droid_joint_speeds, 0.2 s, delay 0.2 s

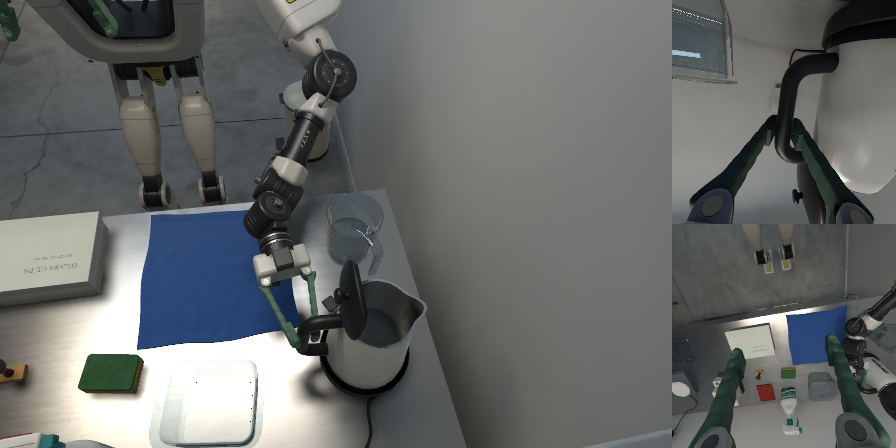R joints 169 -1 -114 93 -60 58 -173, 434 9 1358, 0 0 -100, 0 100 0, 124. L joints 71 29 -79 67 39 -35 60, 860 325 1052, 99 16 -5, -16 99 -1, 17. Torso joints 526. Camera 1098 283 1746, -54 16 -82, 18 98 7

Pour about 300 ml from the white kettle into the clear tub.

[0.00, 0.02, 0.01, 0.03, 0.00, -0.01, 0.01, 0.00, 0.06, 0.08, -0.09, 0.07, 0.08, 0.14, -0.21, 1.00, 0.001]
